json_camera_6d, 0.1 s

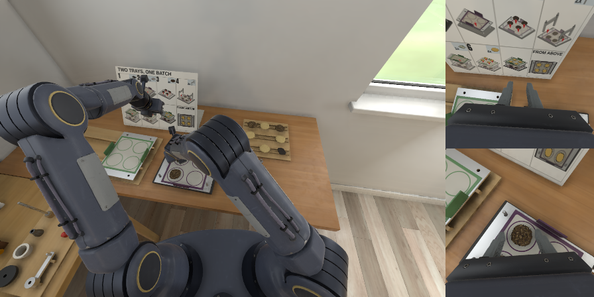R -198 35 810, -20 18 96, 89 -37 26, 64. L -290 -161 795, 8 12 99, 99 13 -10, 28. Base. Camera 718, 0 -60 -80
{"right": {"position": [-0.198, 0.035, 0.810], "rotation": [-0.407, -0.909, 0.090, 0.891, -0.373, 0.257], "gripper": 0.064}, "left": {"position": [-0.290, -0.161, 0.795], "rotation": [0.139, -0.984, 0.111, 0.987, 0.128, -0.095], "gripper": 0.028}, "base": [0.000, 0.000, 0.000]}

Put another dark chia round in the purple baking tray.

{"right": {"position": [-0.199, 0.033, 0.811], "rotation": [-0.587, -0.809, 0.036, 0.758, -0.533, 0.377], "gripper": 0.064}, "left": {"position": [-0.290, -0.161, 0.794], "rotation": [0.139, -0.984, 0.112, 0.987, 0.128, -0.095], "gripper": 0.028}, "base": [0.000, 0.000, 0.000]}
